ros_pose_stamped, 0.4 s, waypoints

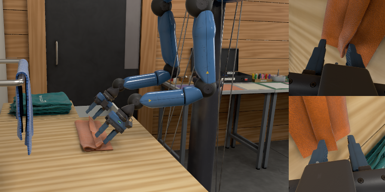R 458 -227 852, 69 -3 -73, 73 -3 69, 40. L 475 144 852, 68 -3 -73, -73 3 -68, 40. Base. Camera 765 1516 1384, -32 -92 -23, -95 32 4
right_pose: {position: {x: 0.4575, y: -0.2267, z: 0.8520}, orientation: {x: 0.671, y: 0.643, z: 0.256, w: 0.266}}
right_gripper: {position: 0.0405}
left_pose: {position: {x: 0.4750, y: 0.1435, z: 0.8520}, orientation: {x: -0.645, y: 0.670, z: -0.266, w: 0.253}}
left_gripper: {position: 0.0405}
base: {forward: 0.0000, left: 0.0000, turn_left: 0.000}

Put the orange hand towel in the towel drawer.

right_pose: {position: {x: 0.3997, y: -0.2254, z: 0.8738}, orientation: {x: 0.674, y: 0.651, z: 0.243, w: 0.253}}
left_pose: {position: {x: 0.4144, y: 0.1431, z: 0.8736}, orientation: {x: -0.649, y: 0.675, z: -0.253, w: 0.245}}
base: {forward: 0.0000, left: -0.0002, turn_left: 0.000}
